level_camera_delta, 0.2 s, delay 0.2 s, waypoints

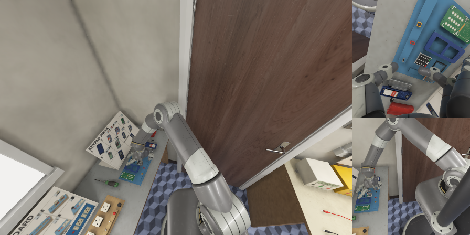R -272 943 440, -8 100 5, -99 -7 -15, 48, tips 0 -45 171, 30 125 157, 0 26 161, -30 125 156. Base. Camera 1000, 0 71 70, 100 0 0

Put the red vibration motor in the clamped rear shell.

R502516462494530498479t500516487i500500500m500493500r500500500 B500500500
